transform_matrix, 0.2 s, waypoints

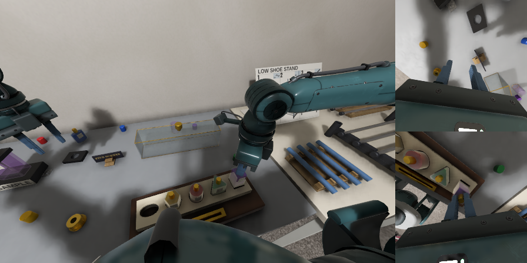R 298 -173 140, 0 0 -100, 82 -58 0, 14. L 457 366 175, 0 -1 -100, 77 -64 0, 41. Base. Camera 112 -15 460, 74 -14 -66, -18 -98 0
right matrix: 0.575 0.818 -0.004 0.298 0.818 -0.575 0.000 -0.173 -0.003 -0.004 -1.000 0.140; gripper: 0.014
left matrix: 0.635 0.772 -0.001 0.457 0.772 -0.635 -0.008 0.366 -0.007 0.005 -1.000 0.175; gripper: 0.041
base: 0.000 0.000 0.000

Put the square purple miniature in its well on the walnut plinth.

right matrix: 0.562 0.827 -0.008 0.299 0.827 -0.562 0.001 -0.176 -0.004 -0.007 -1.000 0.134; gripper: 0.000
left matrix: 0.636 0.772 -0.001 0.457 0.772 -0.636 -0.009 0.366 -0.007 0.005 -1.000 0.175
base: 0.000 0.000 0.001
